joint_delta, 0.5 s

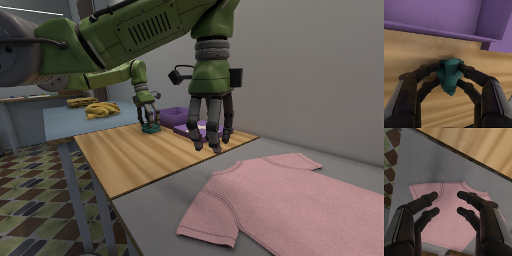R joints 21 -13 61 65 121 147 68, 459 -346 111, 0 0 -100, 86 52 0, 36, tips 18 -26 146, 18 26 147, -18 26 146, -18 -26 146. L joints 5 -6 40 67 157 121 -122, 511 153 29, 6 -31 -95, 18 -93 32, 33, tips 19 25 146, 18 -24 147, -18 -25 147, -18 25 147. Torso joints 726. Base. Camera 242 -616 241, 51 81 -28, 84 -54 -4

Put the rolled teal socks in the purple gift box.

R500500500500500500500499t500500500i500500500m500500500r500500500 L443497557481338578489467t499481493i500527490m500528489r500473489 B500500500
